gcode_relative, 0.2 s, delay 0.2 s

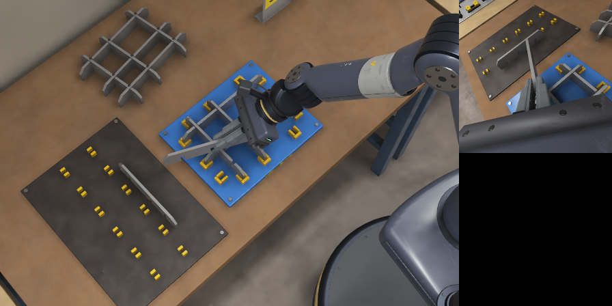R 473 366 963, 23 74 -63, 96 -29 0, 6. Base. Camera -48 672 2209, 35 -22 -91, -54 -84 -1

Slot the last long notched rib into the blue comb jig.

G91 G1 X-4.8 Y-31.1 Z-0.5 A1.5 B-0.3 C8.8 S0.0
